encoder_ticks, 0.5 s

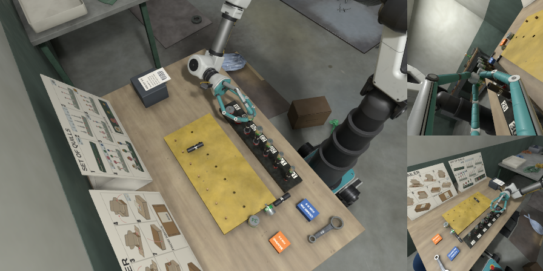R joints 32 74 -86 84 -4 80 -143, 349 -245 131, -4 100 -1, -1 -1 -100, 24, tips 0 -17 198, 15 10 199, -17 11 199. Torso joints 434. Base. Camera 765 130 946, -25 -43 -87, -82 57 -4
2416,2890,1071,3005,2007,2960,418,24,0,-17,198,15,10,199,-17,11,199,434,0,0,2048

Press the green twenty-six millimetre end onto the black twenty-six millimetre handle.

2419,2890,1073,3002,1990,2941,411,9,0,-12,196,-6,5,192,4,6,192,434,0,0,2048
